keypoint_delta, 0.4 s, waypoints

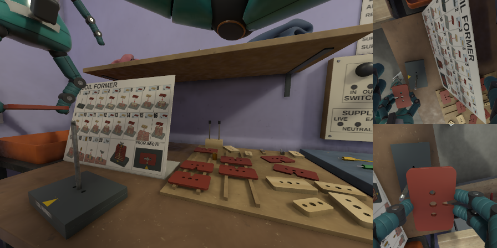R -237 -13 191, -12 99 1, -45 -5 -89, 50, tips 0 -36 145, 12 31 146, -12 31 146. L -319 -217 361, 4 99 14, 60 -14 79, 126, tips 0 75 145, 12 -74 147, -12 -74 147. Base. Head -3 6. Camera 183, 0 10 100, 100 0 0

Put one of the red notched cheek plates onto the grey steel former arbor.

R522512541491500485505500511t500524494i500482495m500481495 L500500500 B500500500 E500501
